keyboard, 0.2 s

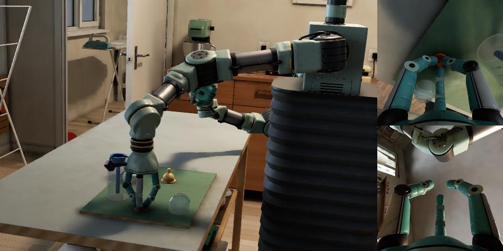R 46 260 1701, -20 -53 -82, 45 -79 41, 30, tips 0 -23 146, 20 11 146, -20 12 146. L -103 532 1293, 1 100 0, -86 1 51, 12, tips 0 14 146, 12 -7 147, -13 -8 147. Camera 565, 1 23 97, 100 -5 0

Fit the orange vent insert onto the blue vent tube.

L> x12 thumb 0 -1 0 index -3 2 0 middle 3 3 0
